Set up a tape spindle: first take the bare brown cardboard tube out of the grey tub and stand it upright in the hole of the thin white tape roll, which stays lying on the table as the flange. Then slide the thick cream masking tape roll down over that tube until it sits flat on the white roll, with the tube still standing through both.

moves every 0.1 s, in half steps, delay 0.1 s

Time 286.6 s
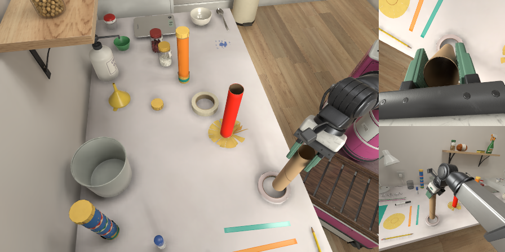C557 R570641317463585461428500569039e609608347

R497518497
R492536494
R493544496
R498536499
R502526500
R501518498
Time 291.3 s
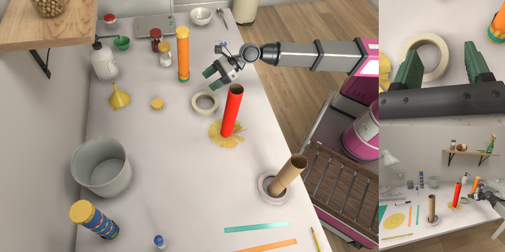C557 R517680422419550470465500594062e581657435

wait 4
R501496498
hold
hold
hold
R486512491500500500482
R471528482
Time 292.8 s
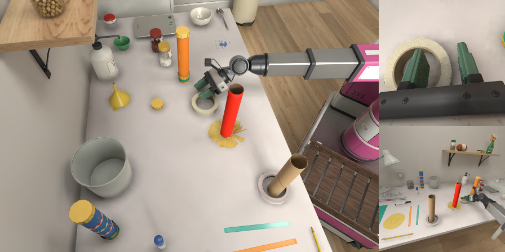C557 R507693417419550470466500594044e572668431

R500506498
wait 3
R500498498500500500460
R500498498500500500460
R500498498500500500460
R502496500500500500464
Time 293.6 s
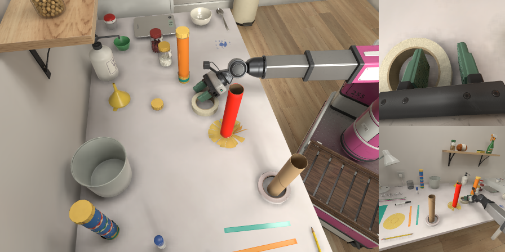C557 R507695417419550470466500594022e572669431

hold
hold
R501486498
R501468498
R512446497500498500500
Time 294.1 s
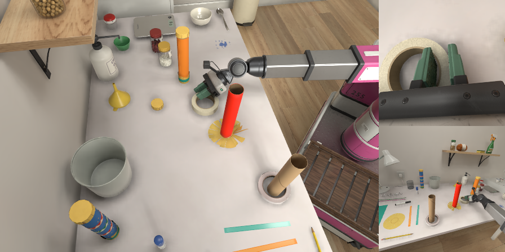C557 R507692417419550470466500594021e572667431

R534432494500494500500
R559426490500488500500
R581430485500484500500
R592434480500482502500
R597438475499480502500
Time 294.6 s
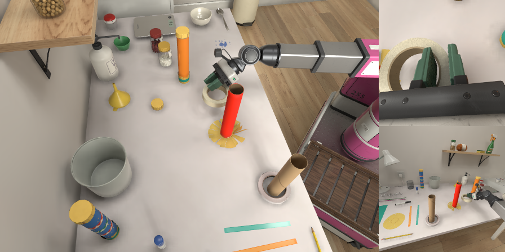C557 R522676415422550462456500590021e585653432

R596440469500480500500
R592440464500482500500
R586438453500484500500
R579438442498484500500
R568438431500486500500
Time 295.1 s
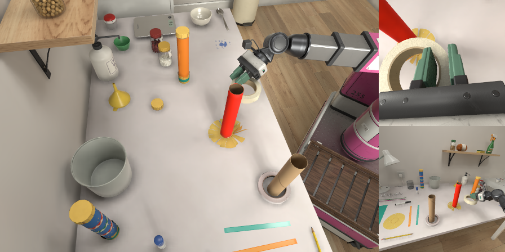C557 R544662405429550451443500582021e604640428

R558438423500488500500
R545440413500490500500
R536440407498492500500
R527440403498494500500
R520440403500496500500
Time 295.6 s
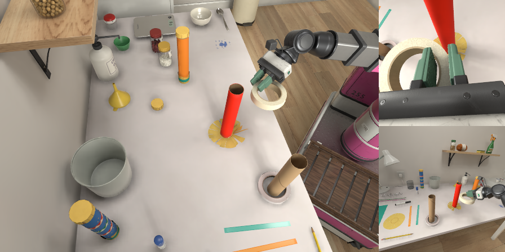C557 R555648386432550446437500578021e612631416

R514442402500496500500
R512444401500496500500
R509448397
R506452396
R506460394498498500500
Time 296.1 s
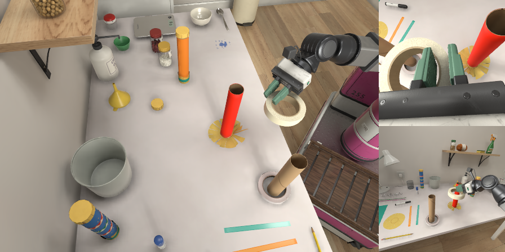C557 R558635361434550444436500576021e614619396

R505470392
R503484392
R503496399
R503504415
R501510434
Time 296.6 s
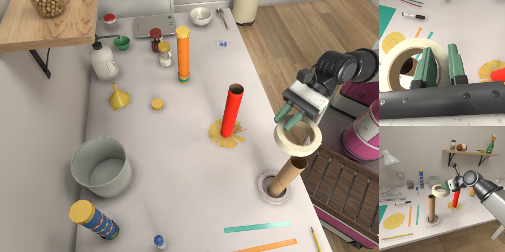C557 R559631333434550444435500576021e614614370

R501508459
R500504482
R501498496
hold
hold
hold
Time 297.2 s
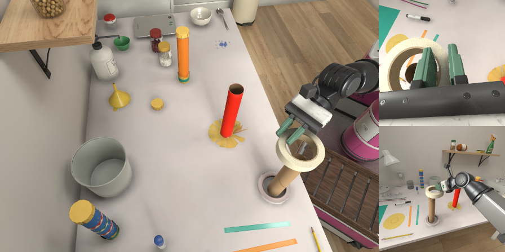C557 R559632328434550443435500576021e613615365

hold
hold
R500498500
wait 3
R504510493
R507522488
R506534490
R503538497
R502544500
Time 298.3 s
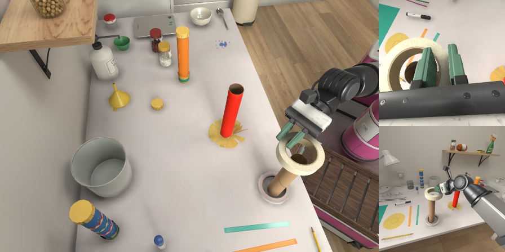C557 R560637327434550443435500576021e614621364

R502552500
R500570500
R500586500
R500596500
R502600500
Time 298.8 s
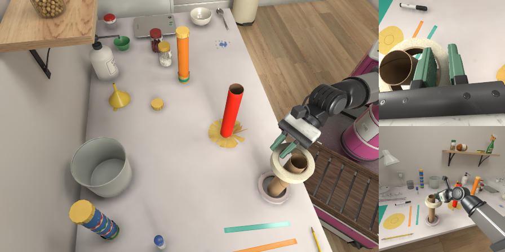C557 R560654327434549443435500576021e615637364

R502602500
R502600500
R500598500
R500592500
R502574500
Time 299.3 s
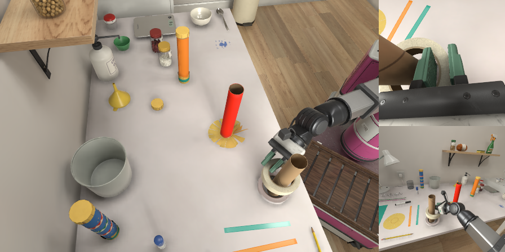C557 R560677327434549443435500576021e615655364

R502554500
R502534500
R500522500
R500510500
hold
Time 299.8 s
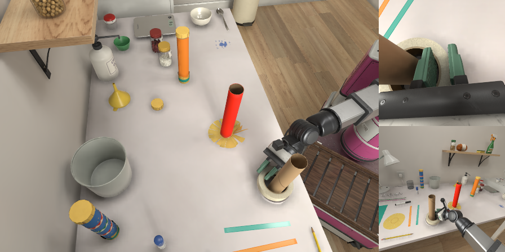C557 R560691327434550443435500576021e615666365

hold
R500498500500500500510
R500498500500500500505
hold
hold
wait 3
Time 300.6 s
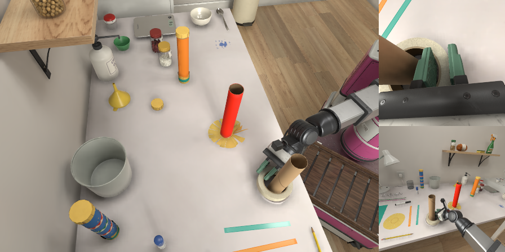C557 R560692327434550443435500576026e615666365

hold
R502498500
R508488506
R518474514
R531460526
R539452534
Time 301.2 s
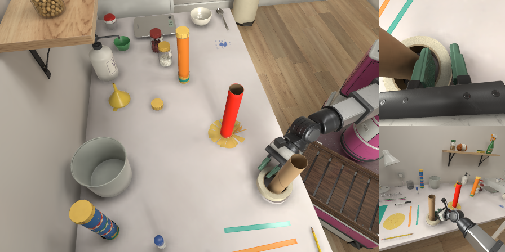C557 R563687330434550443435500576026e618663367

R544450537
R541456534
R527472520
R510488508
hold
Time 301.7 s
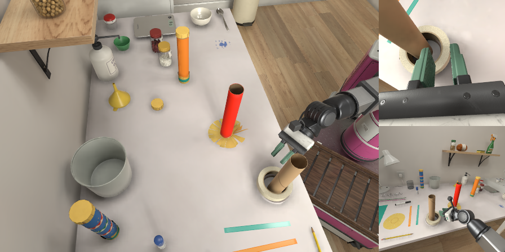C557 R571679336434550443435500576026e626656373

hold
hold
R508476506500500500540
R518454514500500500540
R523440519500500500540
R523442517500500500540
